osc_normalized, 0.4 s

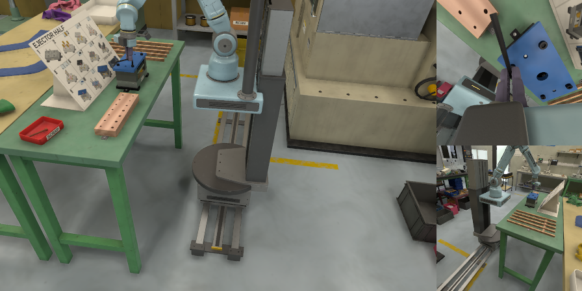R 470 153 981, 5 11 -99, 83 -55 -2, 5. Base. Camera 17 1475 1597, 2 -78 -63, -100 -7 4

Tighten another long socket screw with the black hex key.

[-0.010, -0.017, 0.000, -0.003, -0.001, -0.028, 1.00, 0.000, 0.000, 0.000]
